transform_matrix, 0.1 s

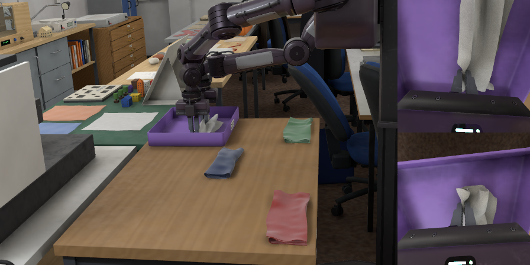R 605 -106 21, 0 0 -100, -98 -20 0, 5. L 569 66 21, 0 0 -100, -98 -20 0, 7. Base. Camera -272 1841 618, 40 -87 -29, -91 -40 -7
right matrix: 0.197 -0.980 0.001 0.605 -0.980 -0.197 -0.004 -0.106 0.004 -0.001 -1.000 0.021; gripper: 0.005
left matrix: 0.196 -0.981 0.000 0.569 -0.981 -0.196 -0.001 0.066 0.001 0.001 -1.000 0.021; gripper: 0.007
base: 0.000 0.000 0.000

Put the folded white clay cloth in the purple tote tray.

right matrix: 0.198 -0.980 0.001 0.605 -0.980 -0.198 -0.002 -0.106 0.002 0.000 -1.000 0.020; gripper: 0.000
left matrix: 0.197 -0.980 0.005 0.569 -0.980 -0.197 0.001 0.066 0.000 -0.005 -1.000 0.021; gripper: 0.006
